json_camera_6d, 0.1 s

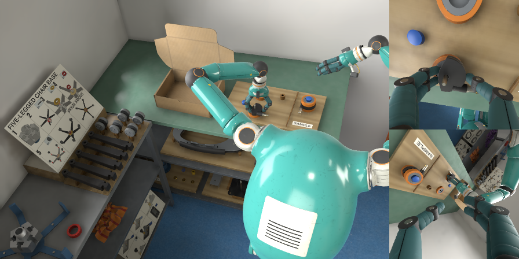R 534 -242 1668, -70 34 63, -68 -2 -74, 36, tips 0 -27 146, 12 26 146, -12 26 147. L 301 -98 1903, 8 70 71, 97 11 -22, 47, tips 0 29 144, 12 -34 147, -12 -36 147. Base. Camera 1431, -12 -66 -74
{"right": {"position": [0.534, -0.242, 1.668], "rotation": [0.242, 0.939, -0.244, -0.677, -0.017, -0.736], "gripper": 0.036, "thumb": [0.000, -0.027, 0.146], "index": [0.012, 0.026, 0.146], "middle": [-0.012, 0.026, 0.147]}, "left": {"position": [0.301, -0.098, 1.903], "rotation": [0.230, -0.706, 0.670, 0.970, 0.112, -0.215], "gripper": 0.047, "thumb": [0.000, 0.029, 0.144], "index": [0.012, -0.034, 0.147], "middle": [-0.012, -0.036, 0.147]}, "base": [0.000, 0.000, 0.000]}

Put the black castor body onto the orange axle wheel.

{"right": {"position": [0.534, -0.242, 1.668], "rotation": [0.242, 0.939, -0.243, -0.677, -0.017, -0.736], "gripper": 0.037, "thumb": [0.000, -0.027, 0.146], "index": [0.012, 0.026, 0.147], "middle": [-0.012, 0.027, 0.146]}, "left": {"position": [0.301, -0.099, 1.903], "rotation": [0.230, -0.705, 0.670, 0.970, 0.111, -0.216], "gripper": 0.075, "thumb": [0.000, 0.048, 0.145], "index": [0.012, -0.052, 0.147], "middle": [-0.012, -0.050, 0.147]}, "base": [0.000, 0.000, 0.000]}
